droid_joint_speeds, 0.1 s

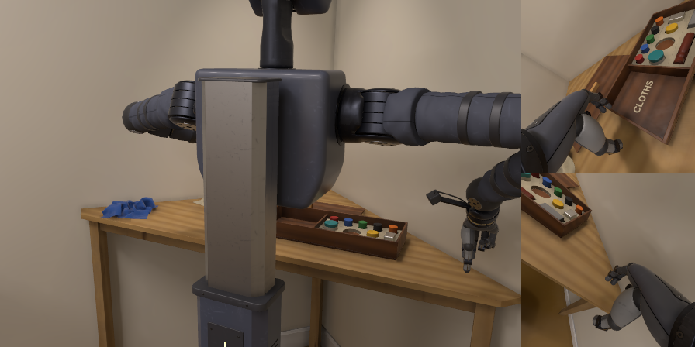R joints 75 113 -120 135 21 -29 60, 291 -408 92, 0 0 -100, 100 0 0, 71, tips 15 4 124, 24 90 125, 6 90 125, -10 41 66, -21 39 60. L joints 66 66 -88 112 59 -41 24, 506 241 110, 0 0 -100, -84 54 0, 63, tips 15 -8 125, 24 -86 126, 7 -86 126, -10 -40 66, -21 -39 59. Torso joints 748. Base. Camera -849 -402 550, 87 42 -24, 44 -90 1

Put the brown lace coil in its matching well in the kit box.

[0.00, 0.00, 0.00, 0.00, 0.00, 0.00, 0.00, 0.27, 0.000, 0.000, 0.000, 0.000, 0.000, 0.000, 0.000, 0.000, 0.000, 0.000, 0.000, 0.000, 0.000, 0.000, 0.000, 0.07, 0.28, -0.04, -0.23, 0.91, 0.20, -1.11, 0.33, 0.000, 0.009, 0.000, 0.000, 0.000, 0.000, 0.000, 0.000, 0.000, 0.000, 0.000, 0.000, 0.000, 0.000, 0.000, 0.000, 0.000, 0.000, 0.00]
